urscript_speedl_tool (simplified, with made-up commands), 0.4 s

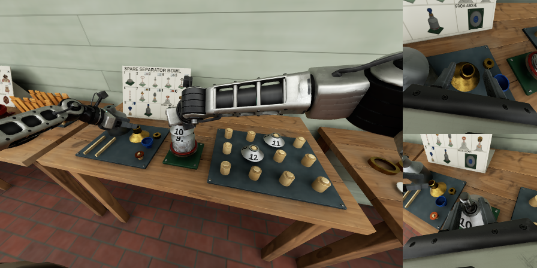R -73 267 413, -29 65 71, 92 0 38, 37. L -327 353 511, 50 65 57, 76 -1 -65, 60. Camera 444, 0 63 78, 100 0 0

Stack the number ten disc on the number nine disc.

right: speedl(in_tool([-0.044, -0.001, 0.035, 0.00, 0.00, 0.00]), a=5)
right: rq_move(191)
left: speedl(in_tool([0.000, 0.000, 0.000, 0.00, 0.00, 0.00]), a=5)
left: rq_move(117)
